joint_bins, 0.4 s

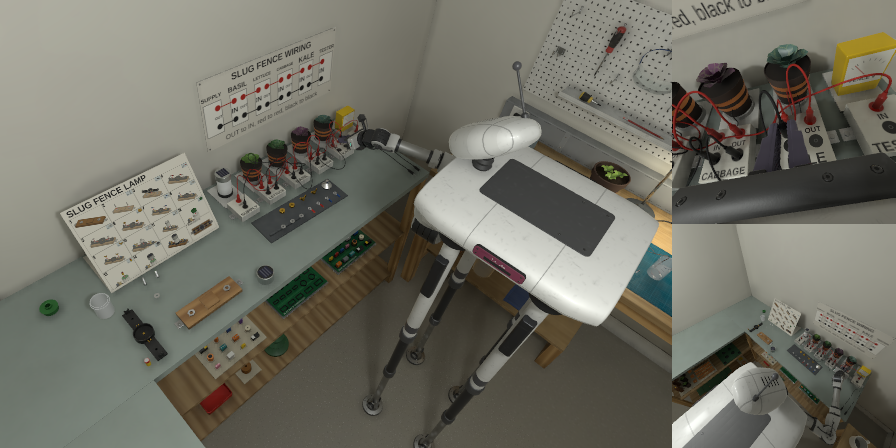R joints 87 81 -88 109 -127 44 35, 830 -253 944, 84 -2 -54, -2 -100 -1, 10. Torso joints 615. Base. Camera -95 968 2166, 39 -53 -76, -74 -67 9

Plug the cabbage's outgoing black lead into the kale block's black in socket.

128 125 125 128 122 126 130 1 128 128 128 128
